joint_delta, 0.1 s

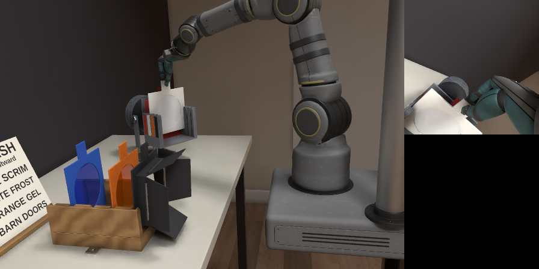R joints 37 7 11 97 -27 26 32, 519 -257 270, 20 -18 -96, 75 -61 27, 0, tips 13 32 105, 18 43 106, 4 45 106. Torso joints 468. Base. Camera 117 882 413, 24 -94 -26, -97 -23 -6

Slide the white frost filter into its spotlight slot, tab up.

R476491474560403429607500t502510497i500497498m500498499 B500500500
